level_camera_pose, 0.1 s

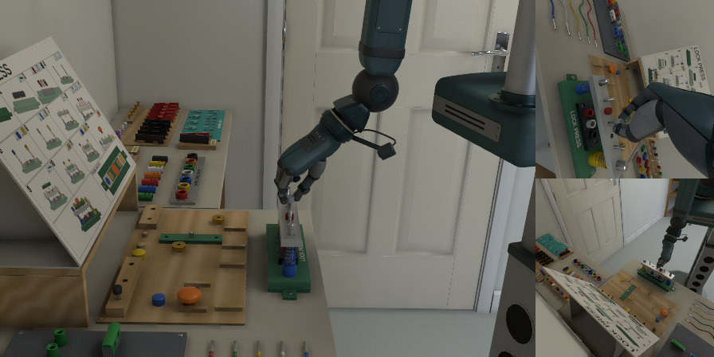R 52 431 996, -19 92 34, -87 0 -49, 3, tips 15 34 124, 16 59 125, 6 45 63. Base. Camera 558, 1 37 93, 100 -3 0
R513608499481592534413500451003t500500500i500500500m500500500 B500500500

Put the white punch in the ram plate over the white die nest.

R513611499481592534413500451000t501511496i502488496
